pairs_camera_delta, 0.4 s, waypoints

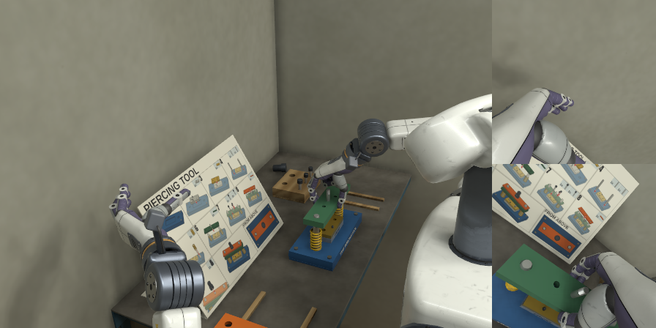R 219 99 1309, 6 89 45, -87 -17 46, 48, tips 15 17 124, 24 80 125, 7 80 126, -10 43 56, -22 42 51. L -167 53 893, 21 -56 80, 97 3 -23, 96, tips 15 12 123, 21 -106 124, 4 -106 125, -13 -107 122, -28 -104 102. Base. Camera 1632, -6 -89 -45

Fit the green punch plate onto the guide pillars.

R: position x=+1 y=+6 z=+2 rotation rx=-0.2 ry=-1.0 rz=-0.1 grip=-15 thumb thumb_x=+2 thumb_y=+33 thumb_z=-10 index index_x=-2 index_y=-17 index_z=-3 middle middle_x=-1 middle_y=-17 middle_z=-5 ring ring_x=+0 ring_y=+0 ring_z=+0 little little_x=+0 little_y=+0 little_z=+0 | L: position x=+0 y=+0 z=-2 rotation rx=+0.1 ry=+0.0 rz=+0.0
